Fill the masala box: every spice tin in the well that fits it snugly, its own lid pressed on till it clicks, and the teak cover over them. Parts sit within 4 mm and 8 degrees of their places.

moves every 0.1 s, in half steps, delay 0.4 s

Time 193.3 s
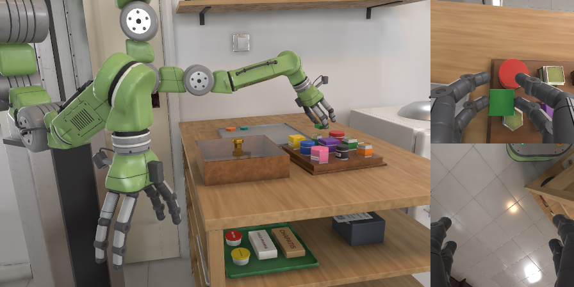C516 R461573376500600500548500588126t518426647i518574647m482574647r482426647e405534423 L591566546555582514524500403031t518524647i518476647m482475647r482524647e480522528

L517508484
L504500495
hold
hold
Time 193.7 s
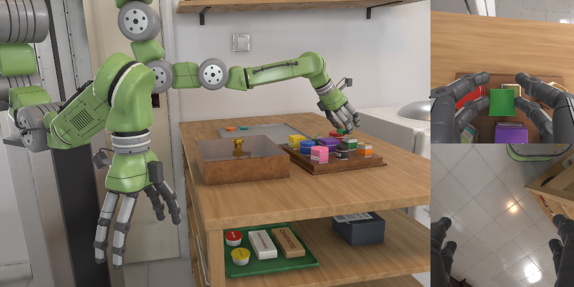C516 R461573376500600500548500588126t518426647i518574647m482574647r482426647e405534423 L604567530555582514525501403031t518524647i518476647m482476647r482524647e492517522

Lr500494498
L497500501m500505499e502488501
L499506502500502500500
L501514503500504500500
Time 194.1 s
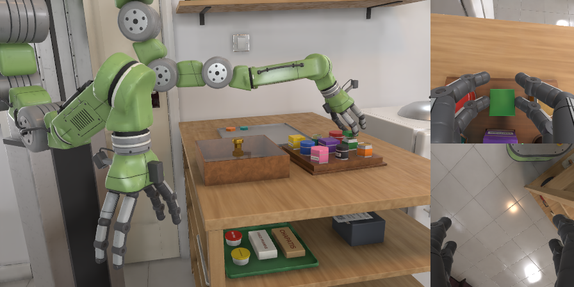C516 R461573376500600500548500588126t518426647i518574647m482574647r482426647e405534423 L607568528556582514524500403031t518524647i518476647m482476646r482525647e495516521

L498518504
L499512502
L499512502r500494499
L497512501t500502500i500498500m500504499r500496499
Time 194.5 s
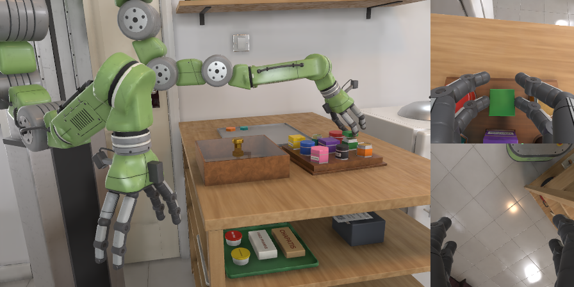C516 R461573376499600500548500588126t518426647i518574647m482574647r482426647e405534423 L607568528556582514524500403031t518524647i518476647m482476646r482524646e495515521

L497506501t500508500i500492500m500497499r500502499
Lt500509500i500491500m500493499r500505499
Lm500492499r500506499
Lm500493500r500506500
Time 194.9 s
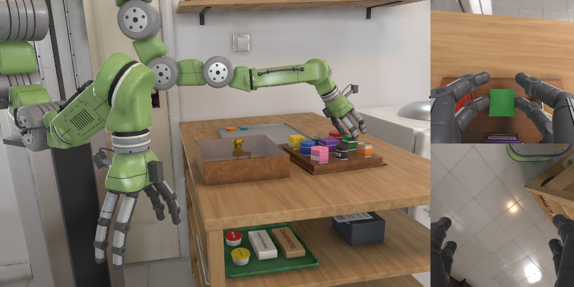C516 R461573376500600500548500588126t518426647i518574647m482574647r482426647e405534423 L607572528556582513523500403031t518524647i518476647m482476647r482524646e495516521

Lm500496501r500505501
Lr500503501
L496486498
L498476499t500498500i500502500m500501500r500499500
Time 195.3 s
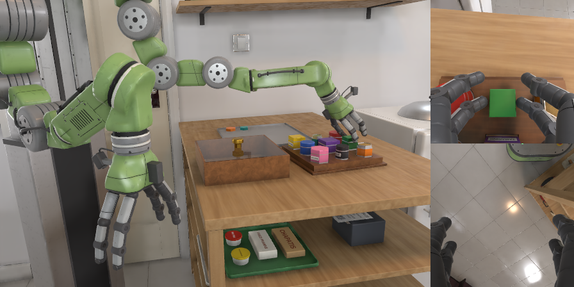C516 R461573376500600500548500588126t518426647i518574647m482574647r482426647e405534423 L607573528556582513523500403046t518531647i518469647m482472646r482527646e495517522

L498472499t500493500i500507500m500507500r500493500
L497474501t500488500i500512500m500512500r500488500
L497482501t500488500i500512500m500512500r500488500
Lt500488500i500512500m500512500r500488500
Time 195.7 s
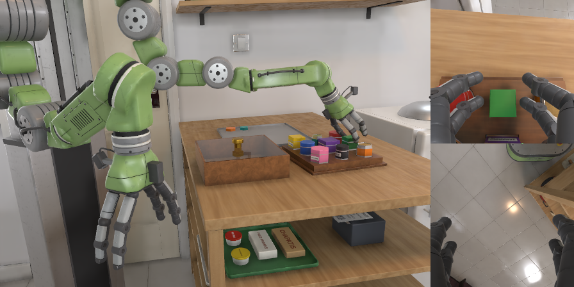C516 R461573376500600500548500588126t518426647i518574647m482574647r482426647e405534423 L607572528556582513523500403050t518533647i518467647m482467646r482533646e495516522

Lt500497499i500505499m500505499r500496499
Lt500486494i500521491m500520492r500480492
Lt500498500i500503500m500503500r500497500
Lt500494498i500510497m500509497r500491497
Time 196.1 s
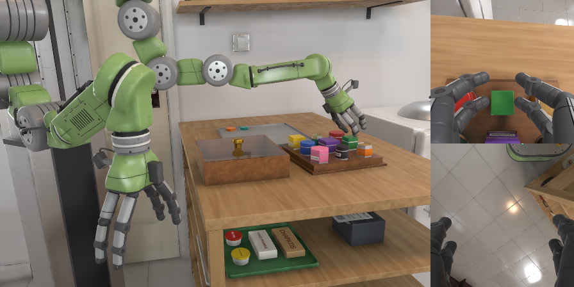C516 R461573376500600500548500588126t518426647i518574647m482574647r482426647e405534423 L608568528556582513523500403029t518522647i518477647m482476647r482523646e495515522

Lt500484493i500522489m500522489r500478489
Lt500498500i500503500m500503500r500497500
Lt500492497i500511495m500512495r500488495
Lt500507503i500489504m500491504r500509504
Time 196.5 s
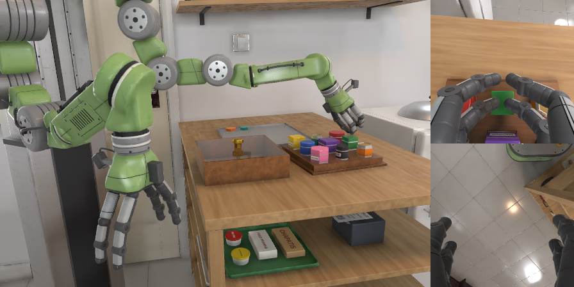C516 R461573376500600500548500588126t518426647i518574647m482574647r482426647e405534423 L608568528556582513523500403002t518510643i518492642m482491643r482509643e495515522

L496504498
L495514496
L495522497i500495502
L496522498i500499501
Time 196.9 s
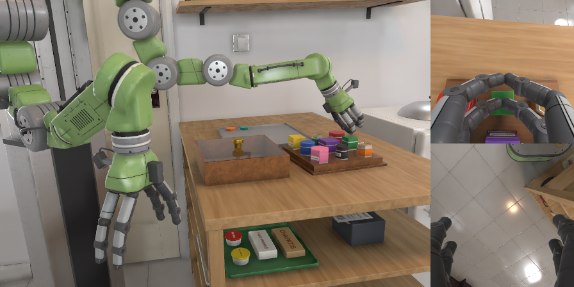C516 R461573376500600500548500588126t518426647i518574647m482574647r482426647e405534423 L608568528556582513523500403000t518508644i518496643m482494643r482506643e495515522

L494532499500500500500m500499501r500502501
L494540499
L496544500r500503502
Lm500499502
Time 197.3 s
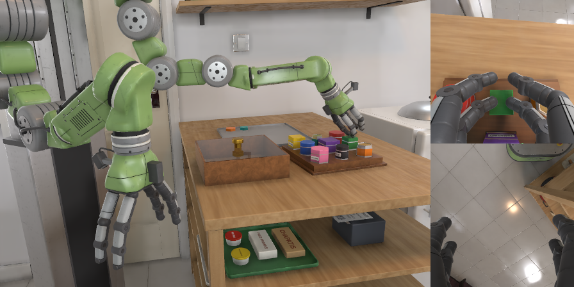C516 R461573376500600500548500588126t518426647i518574647m482574647r482426647e405534423 L607569528556582513523500403013t518514646i518486646m482486646r482513646e495516521

hold
L495542502r500504503
Lm500499503
L495528502r500505503
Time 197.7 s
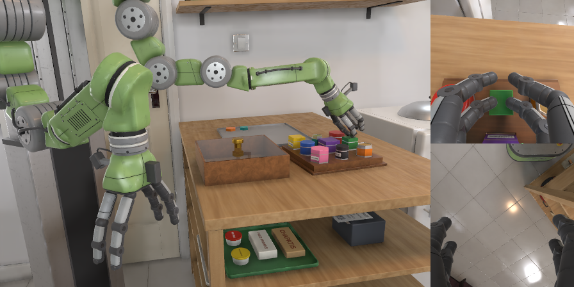C516 R460573376500600500548500588126t518426647i518574647m482574647r482426647e405534423 L607570528558581513523500403013t518515646i518486647m482486645r482513645e495516521

L497508501t500501500i500499500m500497503r500506503
L499494502t500507500i500493500m500490502r500513502
L497482501t500512500i500488500m500482501r500521501
L489474513500502500500t500513500i500486500m500478500r500524500
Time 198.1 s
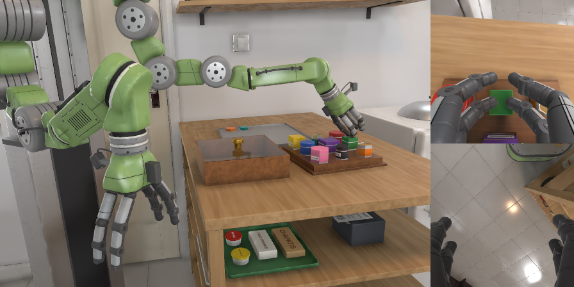C516 R461573376500600500548500588126t518426647i518574647m482574647r482426647e405534423 L607570528558581513523500403013t518515646i518486647m482486646r482513645e495516521

L475470528501506498500m500490499r500509499
L456478550498512499500m500498499r500500499
L442486569498516499500m500503499r500495499
L434494586500518500500
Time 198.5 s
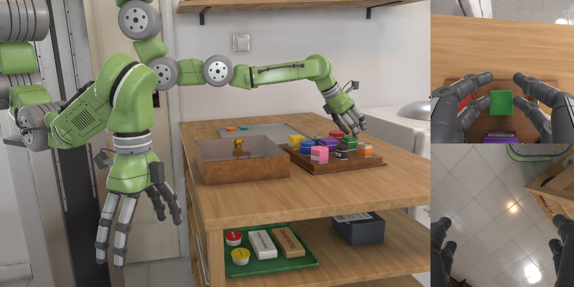C516 R462573376499600500548501588126t518426647i518574647m482574647r482426647e405534423 L608568528556582513522500403029t518523646i518478647m482475648r482527648e495515521

L432498589500520500500r500498500
L432498589500520500500
L430498588502520501500r500499500
L430498588502520501500
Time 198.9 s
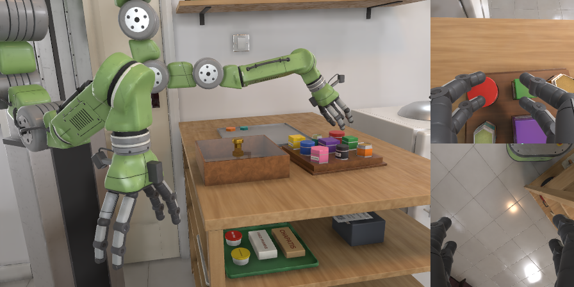C516 R461573376500600500548500588126t518426647i518574647m482574647r482426647e405534423 L600564537557582508515500401043t518529646i518471647m482469647r482532647e487517526

L430500588499520502500
L431500587499520502500
L430500588500520500500
L432498589500520500500
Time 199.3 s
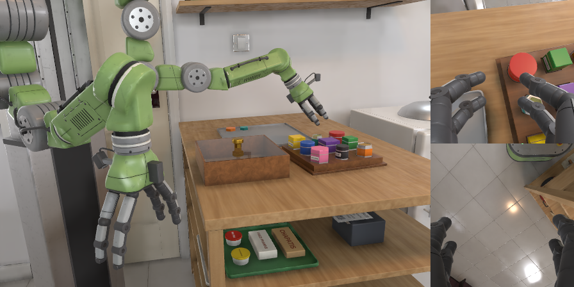C516 R461573376500600500548500588126t518426647i518574647m482574647r482426647e405534423 L584564559558581499498501400043t518529646i518470647m482470647r482530647e475520534

L430498588499520502500
L431498587500520500500
L431500587502520501500
L430500588502518501500
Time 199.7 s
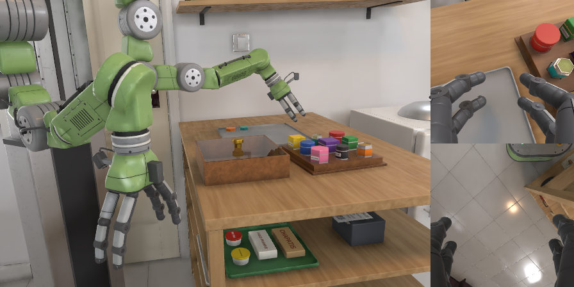C516 R461573376500600500548500588126t518426647i518574647m482574647r482426647e405534423 L569564577557581490483500401043t518529646i518470647m482470647r482530647e469521541

L430498588500518500500
L428502587499520502500
L430504588499520502500
L431514587502520501500
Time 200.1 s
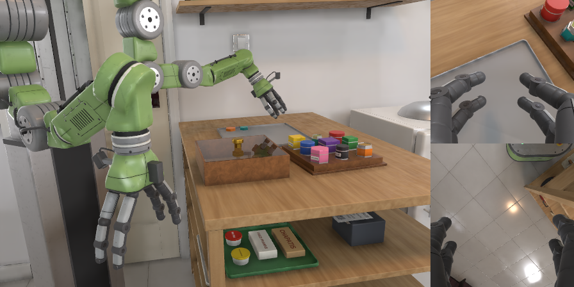C516 R461573376500600500548500588126t518426647i518574647m482574647r482426647e405534423 L555564596555582482469500405043t518529646i518470647m482470647r482530647e466519551

L433526583502518501500
L438540577502516501500
L444552569502514501500
L457554552502512501500
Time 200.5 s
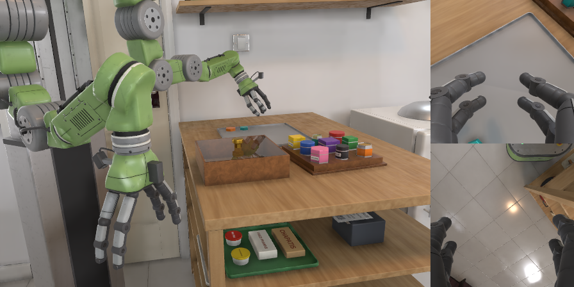C516 R461573376500600500548500588126t518426647i518574647m482574647r482426647e405534423 L540565615552581474455500411043t518529646i518470647m482470647r482530647e466515565

L470544534502508501500
L483526516
L493510505
hold
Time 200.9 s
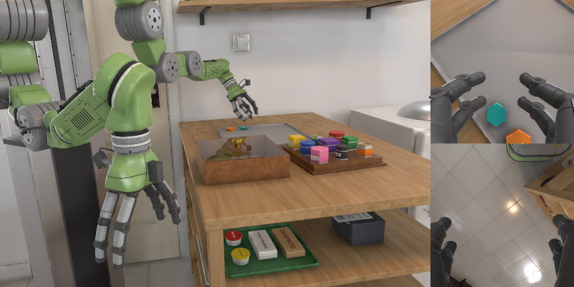C516 R461573376500600500548500588126t518426647i518574647m482574647r482426647e405534423 L528575631548581467444500417043t518529646i518470647m482470647r482530647e465512580

hold
L499498497500500500500
L498498499
L498502499
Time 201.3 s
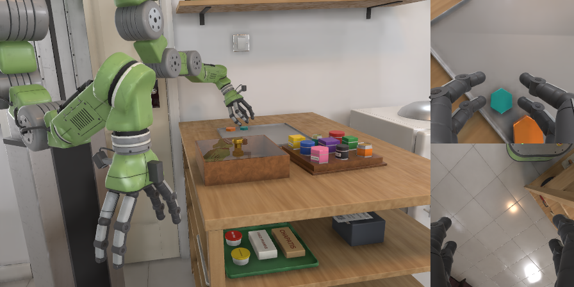C516 R461573376500600500548500588126t518426647i518574647m482574647r482426647e405534423 L525580634547582467442500418043t518529646i518470647m482470647r482530647e465511586

L500514500
L501524498500498500500
L501526498
L499522497
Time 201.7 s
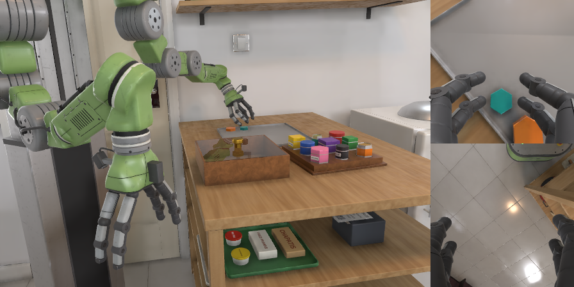C516 R461573376500600500548500588126t518426647i518574647m482574647r482426647e405534423 L525580634547582467442500418043t518529646i518470647m482470647r482530647e465511586

L498510499
hold
hold
Lt500497500i500504500m500503500r500497500
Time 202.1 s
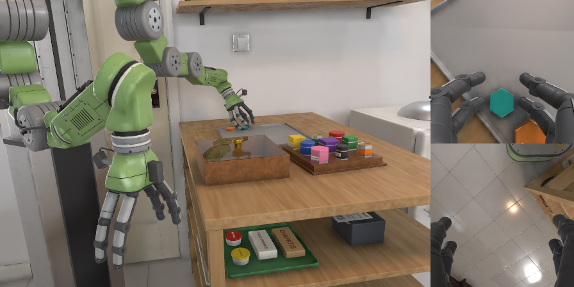C516 R461573376500600500548500588126t518426647i518574647m482574647r482426647e405534423 L525585634547582467443500418043t518529646i518470647m482470647r482530647e465513587

Lt500495500i500505500m500504500r500495500
Li500505500m500504500
Lt500496500i500505500m500504500
Lt500496500i500504500m500504500r500495500
Lm500504500
